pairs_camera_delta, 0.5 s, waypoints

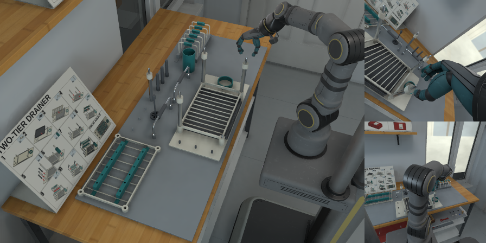R 248 -263 1434, 0 67 74, -90 -32 28, 34, tips 12 16 104, 20 63 105, 6 63 105. Base. Camera 1141, 0 -67 -74

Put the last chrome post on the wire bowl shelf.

position x=+0 y=-1 z=+1 rotation rx=-0.1 ry=+0.0 rz=+0.0 grip=-1 thumb thumb_x=+0 thumb_y=+0 thumb_z=+0 index index_x=+0 index_y=+0 index_z=+0 middle middle_x=+0 middle_y=+0 middle_z=+0 | base forward=+0 left=-88 turn_left=+0.1
